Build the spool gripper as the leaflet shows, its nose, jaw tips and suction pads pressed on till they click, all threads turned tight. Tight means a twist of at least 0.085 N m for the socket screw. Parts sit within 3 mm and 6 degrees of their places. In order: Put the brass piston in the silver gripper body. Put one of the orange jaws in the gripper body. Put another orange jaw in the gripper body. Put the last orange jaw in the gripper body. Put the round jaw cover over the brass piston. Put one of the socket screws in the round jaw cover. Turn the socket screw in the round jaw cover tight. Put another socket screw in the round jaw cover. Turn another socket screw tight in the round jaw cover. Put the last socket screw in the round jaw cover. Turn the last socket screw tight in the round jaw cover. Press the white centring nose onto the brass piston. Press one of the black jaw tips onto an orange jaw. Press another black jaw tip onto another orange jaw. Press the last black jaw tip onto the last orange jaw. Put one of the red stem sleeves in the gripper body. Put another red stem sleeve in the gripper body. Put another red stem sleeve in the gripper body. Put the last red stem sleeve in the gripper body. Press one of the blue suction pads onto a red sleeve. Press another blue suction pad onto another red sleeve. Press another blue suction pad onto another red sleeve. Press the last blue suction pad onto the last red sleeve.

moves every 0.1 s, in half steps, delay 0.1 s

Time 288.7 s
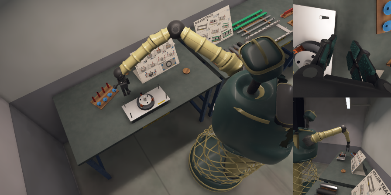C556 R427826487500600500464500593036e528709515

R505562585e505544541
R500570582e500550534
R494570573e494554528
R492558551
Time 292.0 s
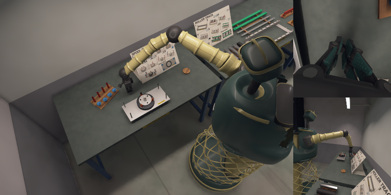C556 R429846501500600500464500593011e526720521

R524428423e512438479
R526434423
R529440420
R532446415
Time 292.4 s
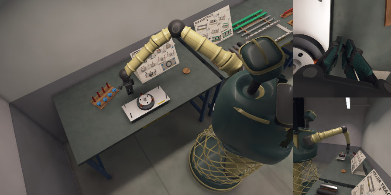C556 R434831484500600500464500593011e529706515

R535452411
R539458409e509454467
R540470411e507460466
R538480417e504466464
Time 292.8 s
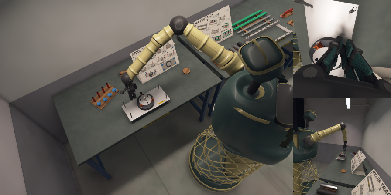C556 R442822465500600500464500593011e531695507

R531490433e501476468
R522496452e498486479
R512500477
R505500494
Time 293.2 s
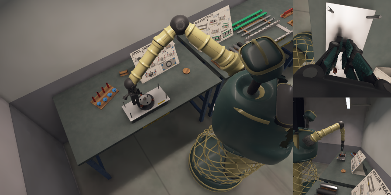C556 R447821454500600500464500593011e531691502

hold
hold
R513502502
R527504507
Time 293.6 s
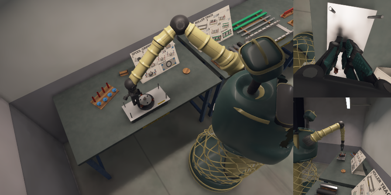C556 R449821454500600500464500593011e532691502

R535510510
R536520511
R524530508
R510534503
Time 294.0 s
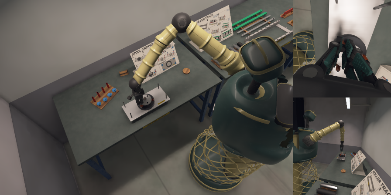C556 R455824456500600500464500593011e534689504

R503532500e488516499
R501528498e490516500
R500526500e490514500
R500528500e490514497
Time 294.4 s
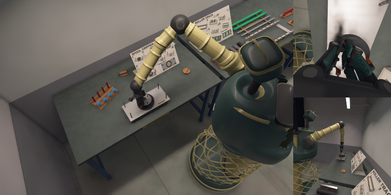C556 R456830457500600500464500593011e531692504

R500526500e491512499
Re494508498
hold
hold
R500506500
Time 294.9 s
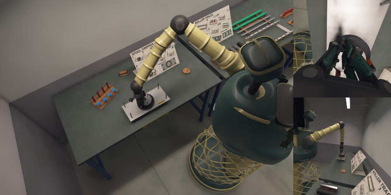C556 R456831457500600500464500593011e531693503

R500496500
R500494500
hold
hold
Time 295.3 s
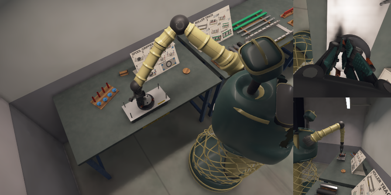C556 R456831457500600500464500593011e531692503

R500498497500500500514
hold
hold
R500500500
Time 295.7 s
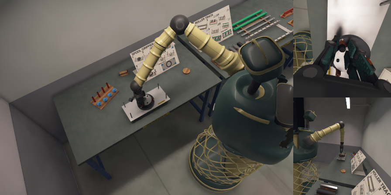C556 R456831456500600500464500593025e531692503

hold
hold
hold
hold
R500486500
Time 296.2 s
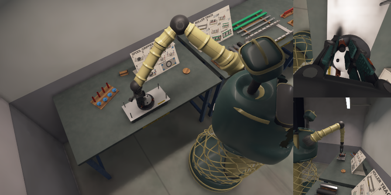C556 R456831456500600500464500593025e531692503

R501472506500500500511
R507462535500494500500e530484537
R514460569500488500500e545490564
R517458592497482500500e556494580
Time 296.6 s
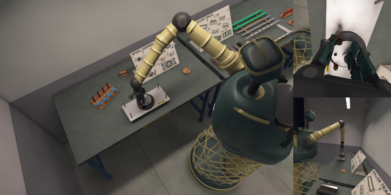C556 R457823464500600500460500592036e538689511

R517456596497478498500e559496582
R517452596498476499500e562500582
R517454596498478499500e562502577
R518454597498478499500e563504570
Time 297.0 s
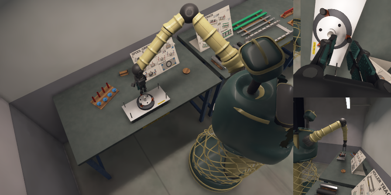C556 R461814485500600498445502584036e551689528

R517452599498478499500e563506566
R517454599498476499500e563510563
R517454596498476499500e559512558
R517454596498478499500e557512551
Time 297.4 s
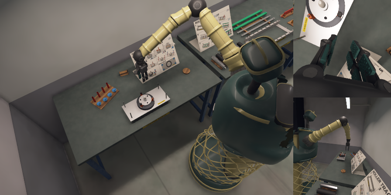C556 R465804507501600496431504573036e565691543

R517454596498478499500e555512547
R516454598498478499500e554514544
R517454596500478500500e551514539
R517454596500478500500e549516535
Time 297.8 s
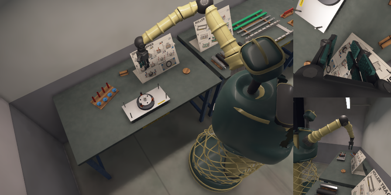C556 R468794528502600494420505560036e578694553

R517454596498476499500e544516532
R517456596498476499500e539516528
R517458599498478499500e536516526
R517462599498478499500e531520525
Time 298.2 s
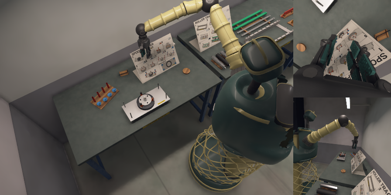C556 R472784550503600493411506545036e587698559

R516464601499478502500
R516468601499478502500
R518472602498478499500
R518478602498476499500e508524516
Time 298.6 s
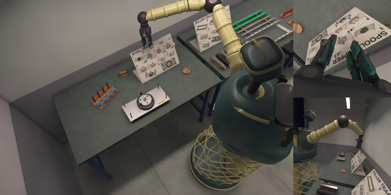C556 R476777572503600491405506529036e592702564

R516482603499476502500e507528517
R517492606499478502500e502528514
R518502605499478502500e495528511
R517522599499478502500e491534513
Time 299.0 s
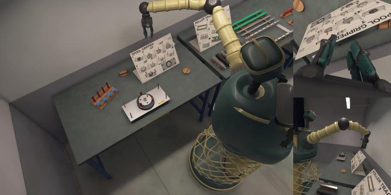C556 R480775593504599490401505514036e593707567

R514544589500478500500e485542514
R510570574500478500500
R506590556499478502500
R505600538499476502500
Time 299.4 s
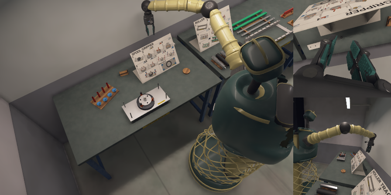C556 R483787611505599488400505497036e590716569

R504604522498476503500
R502608511498478503500e491554513
R501610506498478503500e489554512
R499610502498478503500e487550508
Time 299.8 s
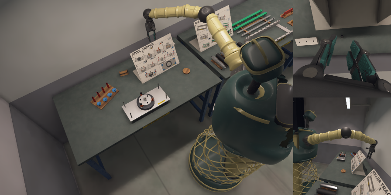C556 R484813616506599487403503477036e586730572

R500608497498478503500e484552508
R498604496499478502500e482554504
R500598497499480502500
R500578497499486502500
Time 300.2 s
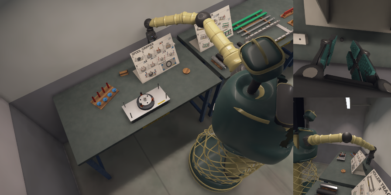C556 R484836616507599486408501462036e582741573

R500554497
R500526497
hold
hold
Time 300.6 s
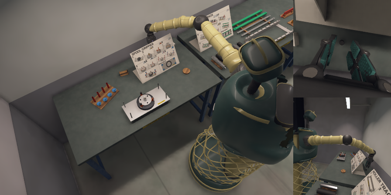C556 R484843616507599486409500460036e580744573

hold
hold
hold
R501496496
hold
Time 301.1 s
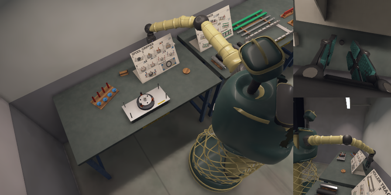C556 R484843616507599486409500460036e580744573

hold
hold
hold
Re494488495
Re482470487
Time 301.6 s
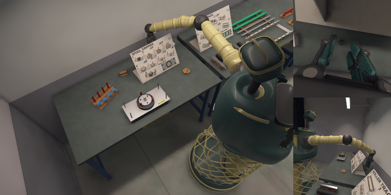C556 R484843616507599486409500460036e580743573

Re477466484
Re472464480
Re474464478
R500496500e471468479
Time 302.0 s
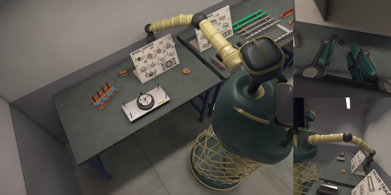C556 R484843616507599486409500460036e576738570

Re470468476
Re469470475
Re470472473
R501498498e468474472
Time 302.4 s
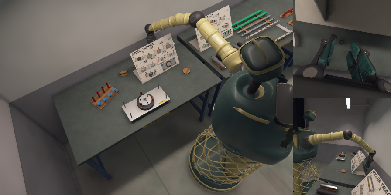C556 R484843616507599485408500460036e568730564

Re467478474
Re470480473
hold
R500498500
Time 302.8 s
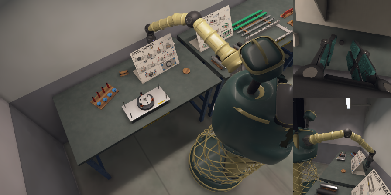C556 R484843616507599486409500460036e562726559

hold
hold
hold
R499510494
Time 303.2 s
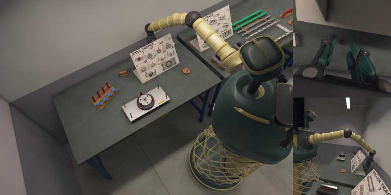C556 R484843616507599486409500460036e562726559

R499524494
R500534497
R500534497500498503500
R500534497
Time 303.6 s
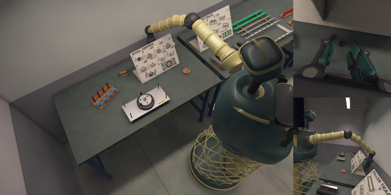C556 R484850616506599486409500459036e561730560

R501532496
R500530497500500500500
R498526499
hold
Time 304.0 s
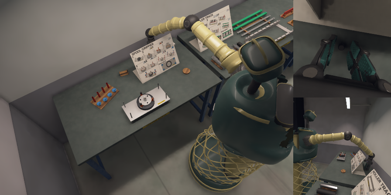C556 R484857615506599485409500459036e559735560

R501502498
R501496498500500500464
hold
R498498499
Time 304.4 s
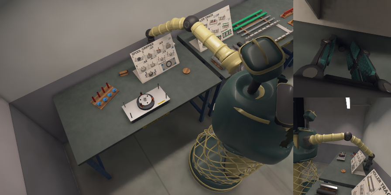C556 R484857616506599485409500459022e559735560

hold
hold
hold
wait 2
R501490498
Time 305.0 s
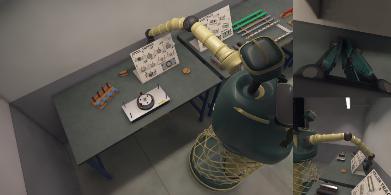C556 R484857616506599485409500459011e559735560

R501476498
R500446500502502501500
R500418497
R501398496503504500500
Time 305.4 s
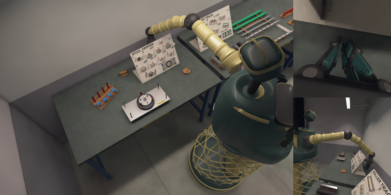C556 R484847616505599486409499460011e562727560

R501390498501506498500
R501388498501506498500e516432482
R501386498501506498500
R500386497501506498500
